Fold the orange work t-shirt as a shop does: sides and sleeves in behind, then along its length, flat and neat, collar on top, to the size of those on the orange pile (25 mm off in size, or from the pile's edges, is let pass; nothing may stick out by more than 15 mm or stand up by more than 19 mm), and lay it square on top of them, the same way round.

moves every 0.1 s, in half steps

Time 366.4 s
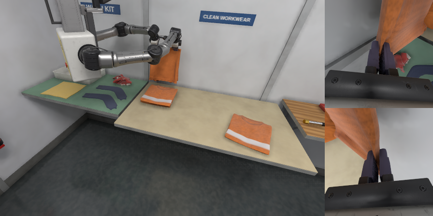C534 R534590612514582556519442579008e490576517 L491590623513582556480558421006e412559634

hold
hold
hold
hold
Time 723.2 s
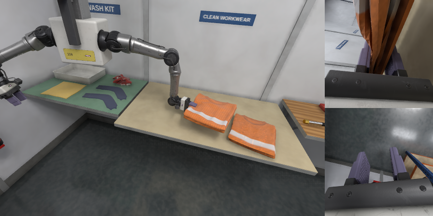C534 R311628436537593504513500401040e235594490 L569658487585498448502600499027e519578515

hold
L499500503
hold
hold
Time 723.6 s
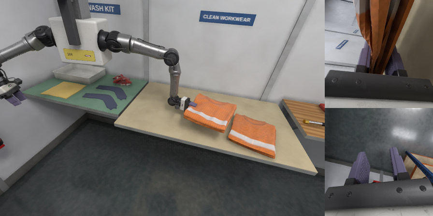C534 R311628436537593504513500401040e235594490 L569658488585498448502600499027e519578515

hold
L500500500500500500500
hold
hold
hold
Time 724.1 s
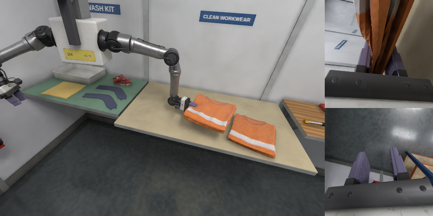C534 R311628436537593504513500401040e235594490 L569658488585499448501600500027e519578515

hold
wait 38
R504500498500500500540
R519502493500500500540 L504498500498500496500
R536502488499500498540 L510496502497500495500
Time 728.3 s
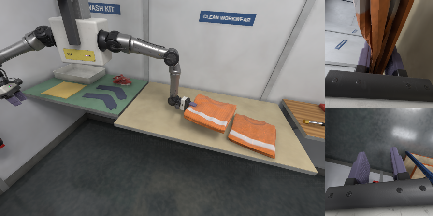C534 R312628436537593504513500401040e236595489 L569659488585499448501600499027e519578515

R549502482501498497540 L514496502
R554504479501498497540 L514498502
R561504479501498497540 L514498502
R566504476501498497540 L514498502
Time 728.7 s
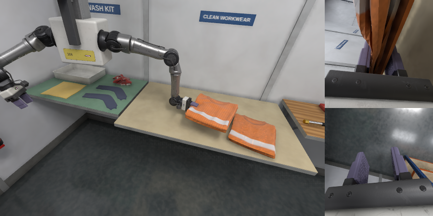C534 R324629431539592506514500401048e244599480 L572658488585498448502600499027e519579516

R572506474500500496540 L517498503
R576506474500498496537 L517498503
R580506472 L518498505
R582504469498498496500 L520498504498498496500
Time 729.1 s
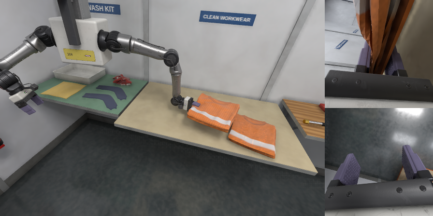C534 R340630426541591507515500401080e256603470 L576658489585498448502600499027e519580516

R586506467500498496500 L521496503
R589506468500498496500 L520496504
R593506468500498496500 L520498504
R594506470500500496500 L521498503
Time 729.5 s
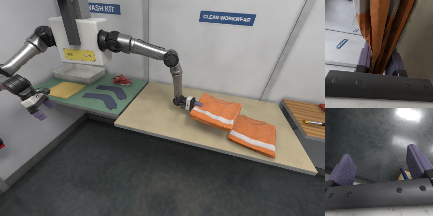C534 R360632419543590508517500401094e273605460 L580658490586497448502600499027e519581517

R595506483500500496500 L521498503
R598506497500498496500 L522498505499498498500
R601506504 L522498505
R600506507500498496500 L522498505
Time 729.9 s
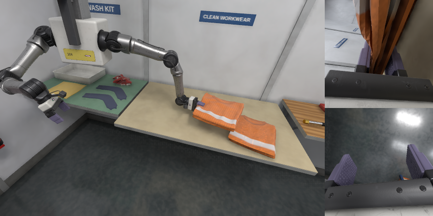C534 R381633417546589509518501402094e291606454 L585658491586498449502600499027e518582517

R597506506 L521496503
R596508507500498496500 L520498504
R594506508 L520498504
R589506507498500496500 L520498504
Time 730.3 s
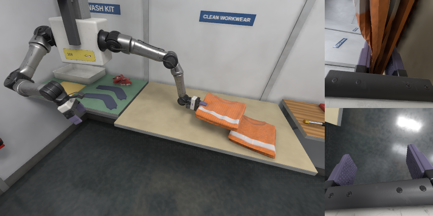C534 R402635419548587510520501402094e309607452 L589658492586498449502600499027e518584518

R584504506498498496500 L518498505
R579504505501498497500 L517498503
R575504505501500497500 L517498503
R571504507500500496500 L517496503
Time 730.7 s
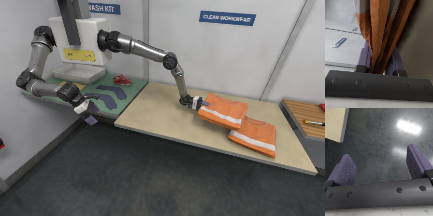C534 R420636420550586511521501402094e325605452 L593658493586498449502600499027e517586519

R566504505 L513498505499498498500
R560504506499498498500 L511500504
R553502504 L512498501
R543502502499500498500 L512496501
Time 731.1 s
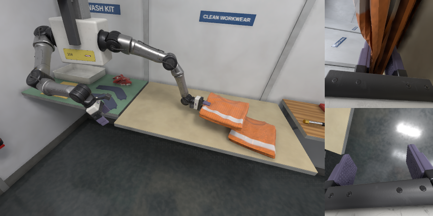C534 R432637421551585511522500402094e338602454 L595658493586498450502600499027e517587520

R527502501
hold
hold
hold
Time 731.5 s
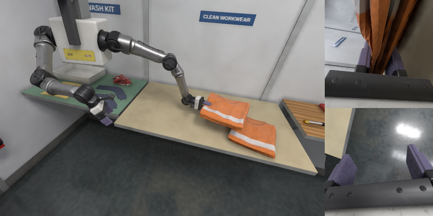C534 R437637421551585511521500402094e341602455 L596658494586498450502600499027e517587520

hold
L502498499498500496500
R500498500 L500498500
Re498506496 Le503500497
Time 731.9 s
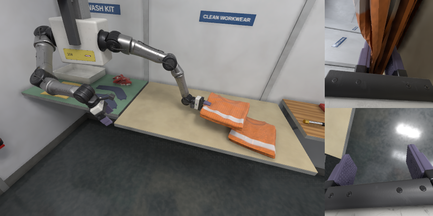C534 R437637421552585511521500402094e341602455 L597658494586498450502600499027e517588520

Re498510496 Le506498493
Re497512495 L502496499e506498493
Re499512494 Le506498493
Re499516494 L502496499e507498490
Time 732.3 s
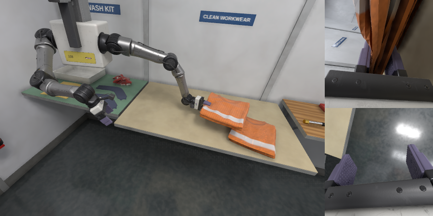C534 R437637421552585511521500402094e340604454 L596658494586498450502600499027e518587518

Re498518492 Le508498488
Re498520492 Le506500484
Re498520492 Le505500482
Re500520491 Le505500482
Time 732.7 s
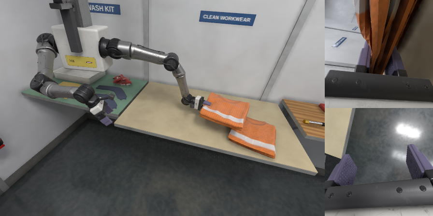C534 R436637421551585511521500402094e340609452 L596658494586498450502600499027e520586515

Re500522491 Le502502481
Re501522493 Le502504479
Re501520493 Le500504480
Re501518493 Le500506480
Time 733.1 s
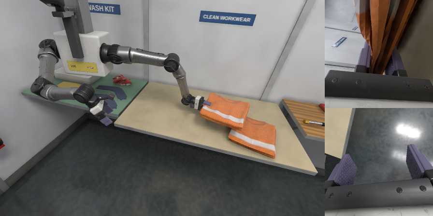C534 R436637421552585511521500402094e340613450 L596658494586498450502600499027e520586510

Re501518493 Le499506483
Re504520494 Le498508481
Re504520494 Le496508482
Re504520494 Le495510480
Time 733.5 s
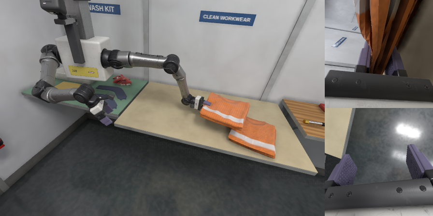C534 R436637421552585511521500402094e341618449 L596658494586498450502600499027e520587505

Re504518494 Le495510480
Re502514495 Le495510485
Re503512497 L502498499e495510489
Re502510499 Le497508493
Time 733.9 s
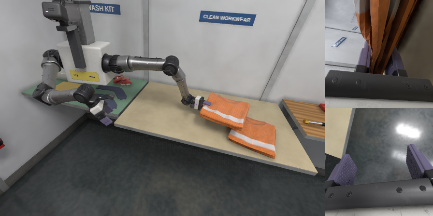C534 R436637421551585511521500402094e341621448 L596658494586498450502600499027e519588501

R502502499e502508499 L500500500e498508496
Le499506498
R500502500
hold
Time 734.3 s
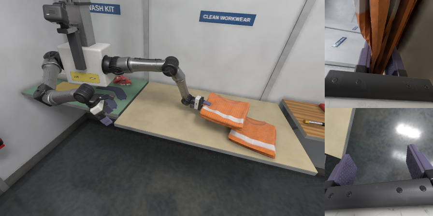C534 R437637421552585511521500402094e341622448 L596658494587498450502600499027e518589500

hold
hold
hold
hold
L502498499
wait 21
Re502504499 L500496500e498504496
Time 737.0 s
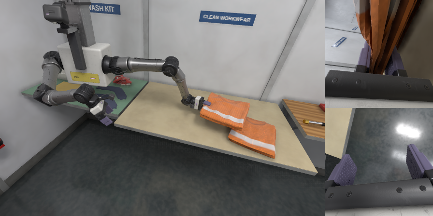C534 R437637421552585511521500402094e341622448 L596658494586498450502600499027e518589501

Re501508497 Le497506493
R500498500
Re504508498 Le496508491
Re504512498 L502496499e494510487
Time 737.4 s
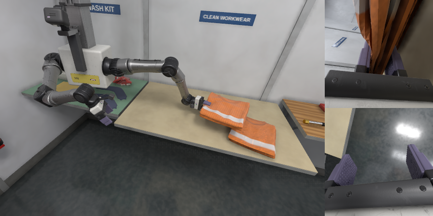C534 R436637421552585511521500402094e342624447 L596658494586498450502600499027e517589499

Re505514497 Le492512486
Re505512497 Le492510486
Re505512497 Le492512486
R503498501e505512497 Le491512489
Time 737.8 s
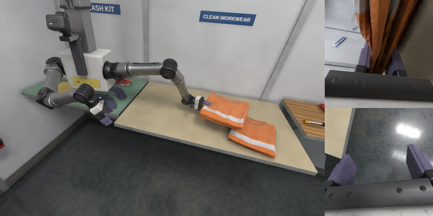C534 R436637421552585511521500402094e343627447 L596658494586498450502600499027e515592495

Re505514497 Le490514487
Re505514497 Le489516485
Re506514499 Le488516488
Re506514499 Le488516488
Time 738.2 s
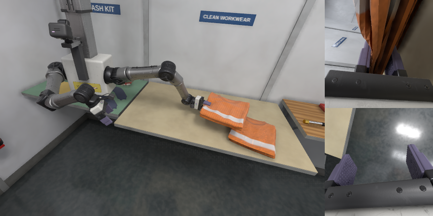C534 R437637421552585511521500402094e344630446 L596658494586498450502600499027e513594492

Re504510500 Le488516488
Re502506499 Le489516490
Re499504498 Le490518492
Re500502500 Le487518491
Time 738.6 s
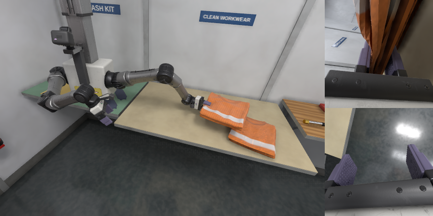C534 R437637421552585511521500402094e345631446 L596658494586498450502600499027e510598489

Re501504502 Le487518491
R500500500e501504502 L502498499e490516493
Re500502500 Le494514496
R502502499e500500500 Le497510497
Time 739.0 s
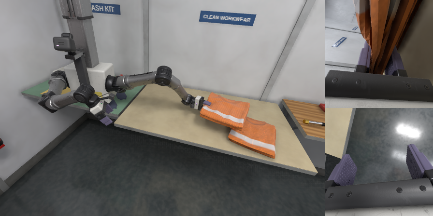C534 R436637422551585511521500402094e345632446 L597658494586498450502600499027e507601487

Re500500500 L500500500e497508499
Le498506501
hold
hold
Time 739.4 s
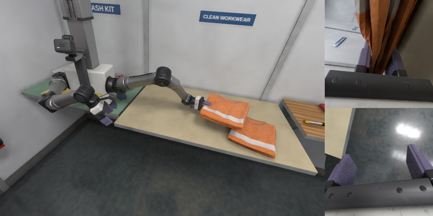C534 R437637421551585511521500402094e345632446 L596658494586498450502600499027e507602487

hold
hold
hold
hold
hold
R500500500
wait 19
L502498499
L509498496497500497500
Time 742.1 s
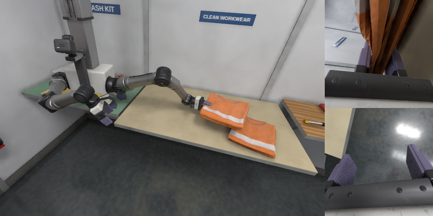C534 R437637421552585511521500402094e345632446 L597658494586498450502600499027e507602487

L516500492496500495500
L524500489
L526502486
L528502485
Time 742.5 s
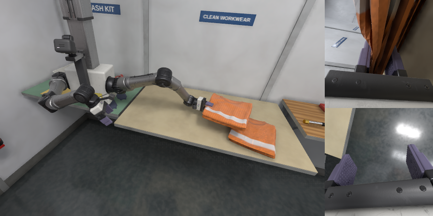C534 R437637421552585511521500402094e345632446 L601659491586496450503600498027e508604489

L530502484
L534502482
L536502482e510524502
L537502481
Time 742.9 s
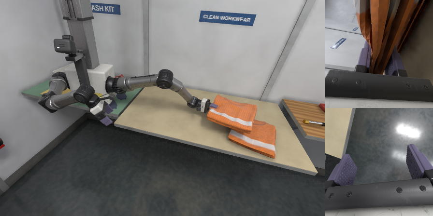C534 R437637422552585511521500402094e345632446 L608660488586496450503600498027e510608490

L537502481
L539502480
L540504482
L540502482
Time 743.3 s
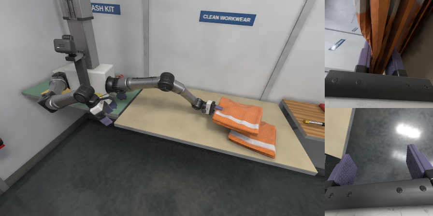C534 R437637421552585511521500402094e345632446 L617661483586496450503600498027e513613493

L537502481
L535508480
L533512481
L532514483
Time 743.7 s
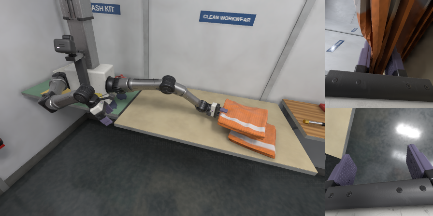C534 R437637421552585511521500402094e345632446 L625663479586496450503600498027e516621497

L528514485
L526512486
L523510487
L521510488
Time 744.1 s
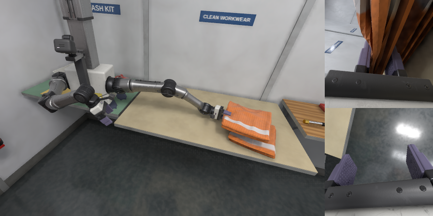C534 R437637421552585511521500402094e345632446 L631666476587496450503600498027e519629501

L517508490
L509502496
hold
hold
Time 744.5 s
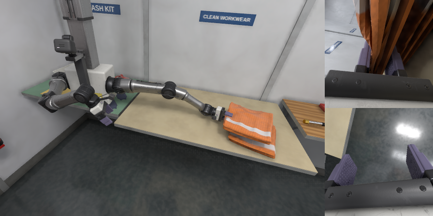C534 R437637421552585511521500402094e345632446 L633667475586496450503600498027e519634504

L502498499
hold
hold
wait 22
L502500499
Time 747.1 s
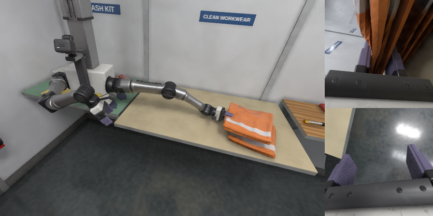C534 R437637421552585511521500402094e345632446 L633667475586496450503600498027e519634504

L504502498501500497500
L505504497
L507504497
L507504497499502498500
